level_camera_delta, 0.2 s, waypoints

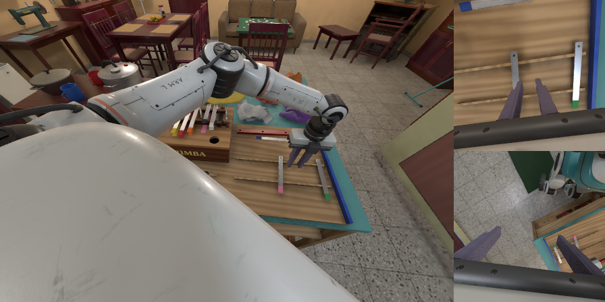R 393 85 -115, 0 100 0, -74 0 67, 128. L 268 500 331, -1 100 0, 99 1 -10, 29. Base. Head 42 52. Camera 581, 0 78 62, 100 0 0

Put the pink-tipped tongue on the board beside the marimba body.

R500500500 L506505497500500499500 E499500
